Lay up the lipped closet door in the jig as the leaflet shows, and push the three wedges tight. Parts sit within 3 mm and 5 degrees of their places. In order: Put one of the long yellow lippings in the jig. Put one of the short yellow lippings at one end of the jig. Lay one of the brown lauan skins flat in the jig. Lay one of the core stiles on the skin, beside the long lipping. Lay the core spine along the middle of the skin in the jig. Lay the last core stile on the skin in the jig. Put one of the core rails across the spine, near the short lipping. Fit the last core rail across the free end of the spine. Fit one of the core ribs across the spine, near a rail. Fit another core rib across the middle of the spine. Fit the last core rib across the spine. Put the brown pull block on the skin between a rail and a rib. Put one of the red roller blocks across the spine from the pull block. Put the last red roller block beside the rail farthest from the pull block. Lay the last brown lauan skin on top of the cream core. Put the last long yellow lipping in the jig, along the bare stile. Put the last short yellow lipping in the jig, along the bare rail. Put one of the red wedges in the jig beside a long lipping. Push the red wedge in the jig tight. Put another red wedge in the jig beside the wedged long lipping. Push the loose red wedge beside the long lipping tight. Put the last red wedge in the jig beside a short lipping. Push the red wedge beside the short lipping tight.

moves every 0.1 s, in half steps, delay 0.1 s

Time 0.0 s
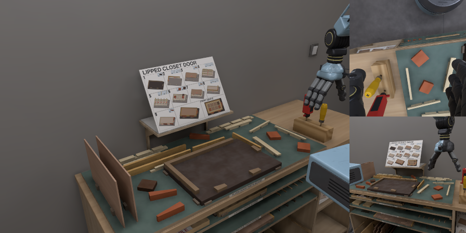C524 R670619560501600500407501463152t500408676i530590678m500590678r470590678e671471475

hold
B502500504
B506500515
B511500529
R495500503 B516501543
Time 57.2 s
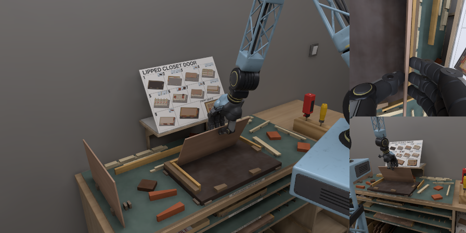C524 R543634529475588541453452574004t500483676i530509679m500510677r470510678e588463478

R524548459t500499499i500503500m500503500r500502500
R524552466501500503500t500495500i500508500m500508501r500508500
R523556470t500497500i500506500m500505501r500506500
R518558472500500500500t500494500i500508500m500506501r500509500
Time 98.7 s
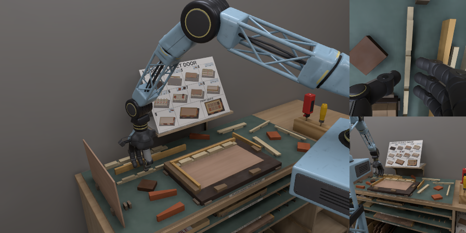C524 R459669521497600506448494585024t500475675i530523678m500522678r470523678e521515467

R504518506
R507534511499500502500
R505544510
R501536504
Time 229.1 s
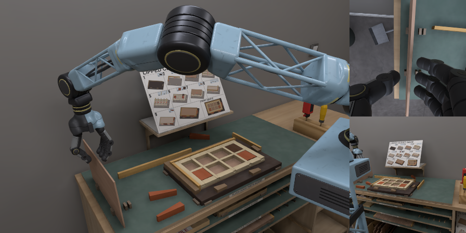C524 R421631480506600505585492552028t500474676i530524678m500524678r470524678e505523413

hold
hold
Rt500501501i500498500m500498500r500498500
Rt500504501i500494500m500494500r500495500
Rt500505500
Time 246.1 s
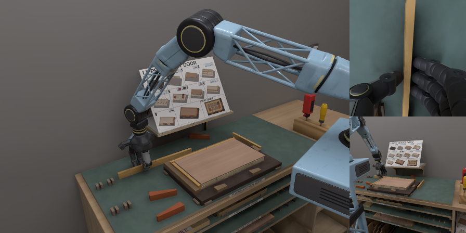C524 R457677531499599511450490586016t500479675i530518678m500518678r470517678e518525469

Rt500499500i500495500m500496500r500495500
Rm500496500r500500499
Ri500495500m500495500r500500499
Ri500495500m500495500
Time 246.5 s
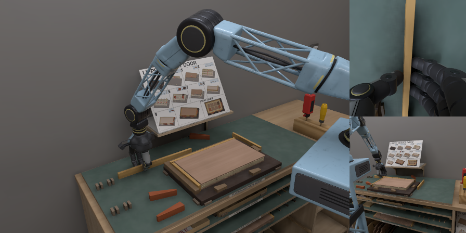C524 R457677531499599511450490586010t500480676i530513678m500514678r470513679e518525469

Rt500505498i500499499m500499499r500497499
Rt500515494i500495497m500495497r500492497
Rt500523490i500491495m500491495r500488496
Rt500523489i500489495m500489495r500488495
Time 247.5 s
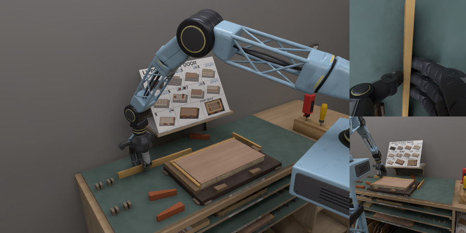C524 R457677531499599511450490586006t500482675i530511677m500512677r470512677e518525469

R523432474499478504500
R534438461496468505500
R544444456494460506500
R553448454492456506500
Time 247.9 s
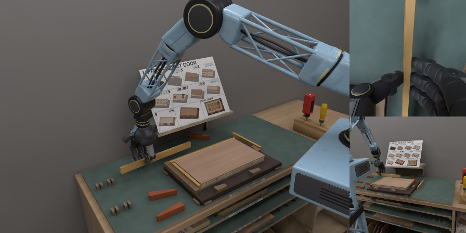C524 R461665526494599510438489577006t500482675i530511677m500512677r470512677e525510469

R558456458492456504500
R562464466492458504500
R573470478491458503500
R581474491491458501500
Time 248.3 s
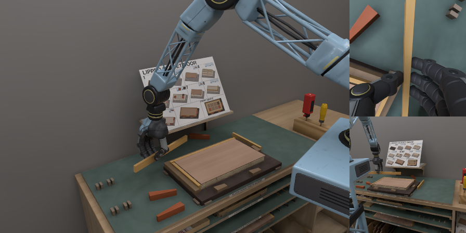C524 R473655516488599503417489554006t500482675i530511677m500512677r470512677e540495476

R578482507491462501500
R572490519491466501500
R573494534491466501500
R580496545491464501500
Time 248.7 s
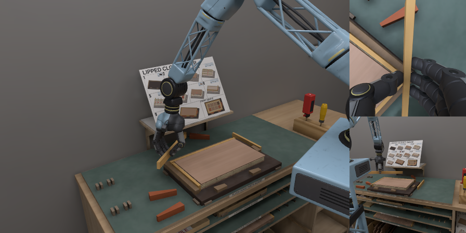C524 R487651515487599495406489532006t500482675i530511677m500512677r470512677e556488487

R577498548492466499500
R569498548492470499500
R567498552492468499500
R575498554492466499500t500520491m500489495r500487495
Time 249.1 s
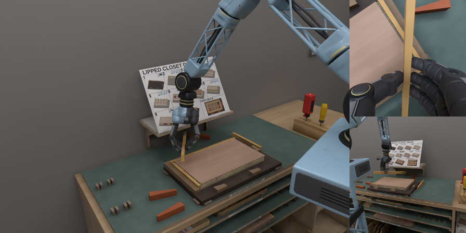C524 R504650525489598485401490505006t500482675i530511677m500512677r470512677e572490500

R573496553494468500500
R566496549494470498500e545514530
R570492550494466498500e542514526
R574488556492464498500
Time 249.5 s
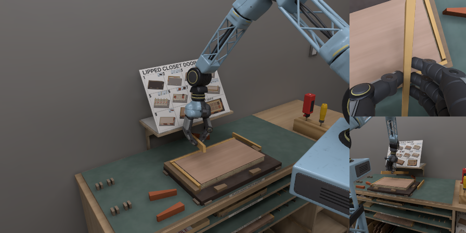C524 R520650536494597478402490481006t500482675i530511677m500512677r470512677e584493509

R573488553492468498500
R561490545494472498500
R548498535497476497500
R541502530497482497500
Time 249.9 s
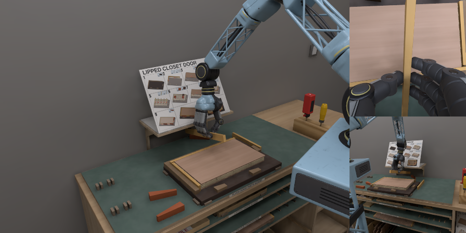C524 R535647547501596473410490458006t500482675i530511677m500512677r470512677e593496514

R523504518499490497500
hold
hold
hold
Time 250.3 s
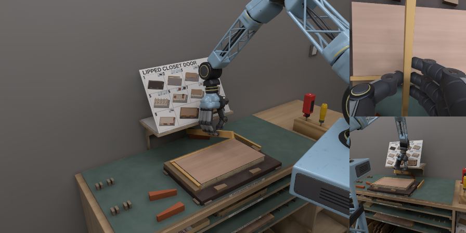C524 R540648551505596472414490451006t500482675i530511677m500512677r470512677e596498516

hold
R501520498502498501500
R502540494503498503500
R503546497503498503500
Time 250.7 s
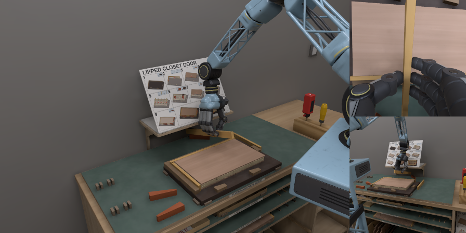C524 R540649551506596472414491450006t500482675i530511677m500512677r470512677e595499517

R511534504
R520518511
R530506518
R538498525
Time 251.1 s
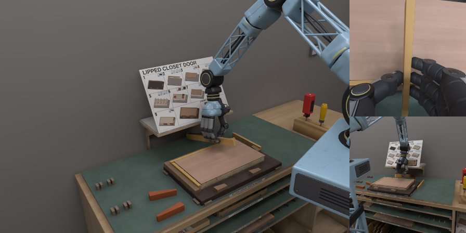C524 R542657552505596473414490449006t500482675i530511677m500512677r470512678e595503519

R542498526
R546498528
R549500531
R549500531
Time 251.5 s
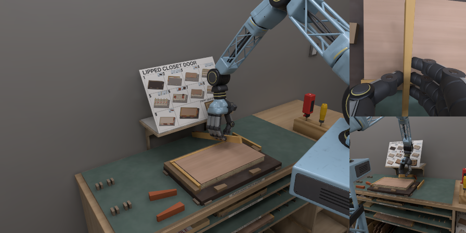C524 R551657557505596474414490449006t500482675i530511677m500512677r470512678e601503521

R549500531
R547498530
R549498531r500486494
R549500531
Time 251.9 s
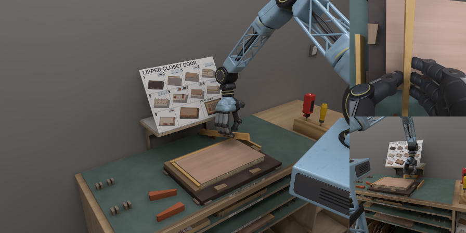C524 R562657564504596474414490449006t500482675i530511677m500512677r470512678e607504522

R549500531
R548500528
R541500524
R524500516
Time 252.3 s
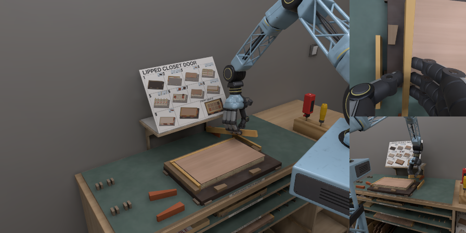C524 R572657570505596473414490449006t500482675i530511677m500512677r470512677e613506524

hold
R500498500
hold
hold
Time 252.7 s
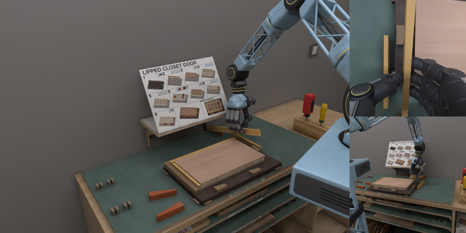C524 R575657573505596473414490449006t500482675i530511677m500512677r470512677e615506524

hold
R521500507
R542498514
R557498519
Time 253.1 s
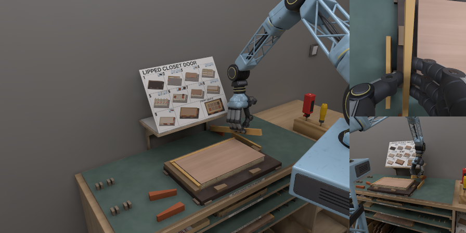C524 R578657573505596474414490449006t500482675i530511677m500512677r470512677e616506524

R557500519
R557500519
R558498521
R558498521
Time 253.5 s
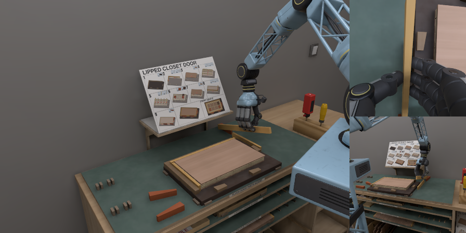C524 R589657577505596473414490449006t500482675i530511677m500512677r470512677e623507525

R556500521
R555500518
R550500514
R531500508
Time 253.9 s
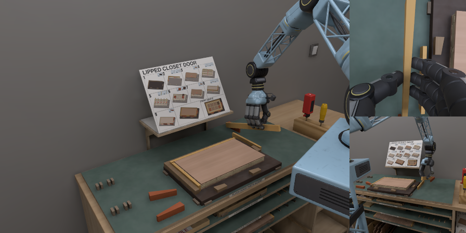C524 R602657582505596473414490449006t500482675i530511677m500512677r470512677e629508525

hold
hold
hold
R500498500
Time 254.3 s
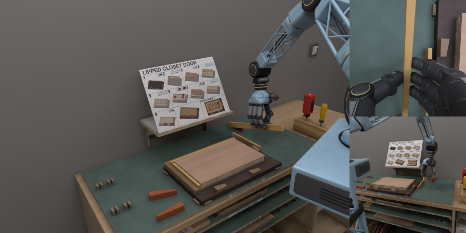C524 R605657583505596473414490449006t500482675i530511677m500512677r470512677e631508525

hold
Rt500519492r500485493
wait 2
R497498501
hold
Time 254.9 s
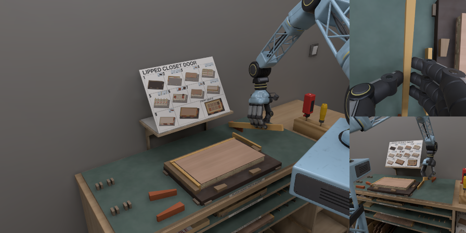C524 R605657583505596473414490449006t500482675i530511677m500511677r470511677e631508525

hold
R501500498
hold
R496488494
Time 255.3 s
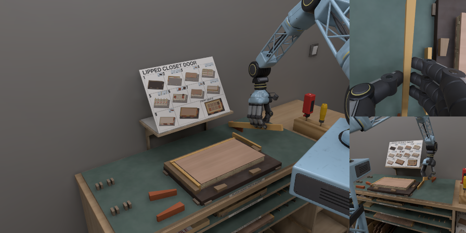C524 R604657583505596473414490449006t500482675i530511677m500511677r470511677e631508525

R485470487
R478458476498502499500
R479456468495502496500
R482460465491502495500
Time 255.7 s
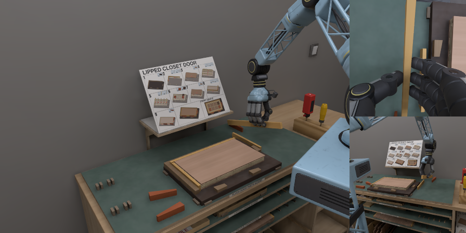C524 R603653581505596473414490449006t500482675i530511677m500511677r470511677e630503523

R482462465491502495500
R482462465493502496500
R480460464493502496500
R479462462491502495500
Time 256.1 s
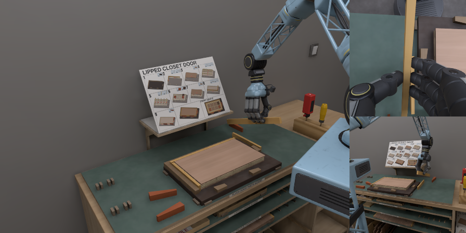C524 R598643572508594468413491452006t500482675i530511677m500511677r470511677e626497519

R480464460487504494500
R479466455485504493500
R478466453482504490500
R480474453482504490500
